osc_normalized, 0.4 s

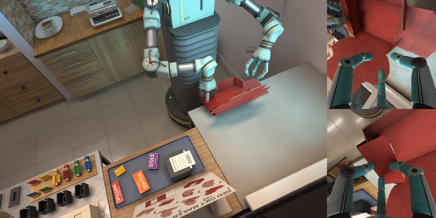R 497 -90 886, 8 0 -100, 83 56 7, 41, tips 0 -28 146, 26 14 146, -24 14 147. L 514 177 958, 34 -48 -81, -60 55 -58, 49, tips 0 33 146, 28 -16 147, -28 -16 147. Base. Camera 1108 -426 1802, -57 6 -82, 32 93 -16

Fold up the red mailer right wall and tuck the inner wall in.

[0.030, 0.045, -0.129, 0.002, 0.044, 0.004, 0.42, 0.000, 0.000, 0.000, 0.002, 0.009, 0.004, 0.000, 0.000, 0.000, -0.005, 0.004, 0.002, 0.000, 0.000, 0.000, 0.31, 0.000, 0.000, 0.000, 0.000, 0.000, 0.000, 0.000, 0.000, 0.000, 0.000, 0.000, 0.000]
